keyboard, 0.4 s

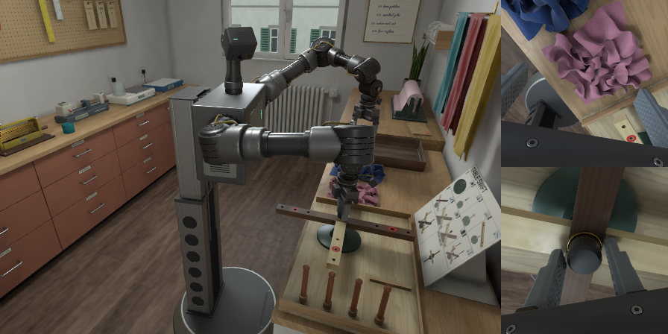R 328 662 946, 0 100 0, 9 0 -100, 41. L 507 517 1361, 0 100 0, 42 0 -91, 110. Base. Camera 789, 0 45 89, 100 0 0

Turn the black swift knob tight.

R> q25
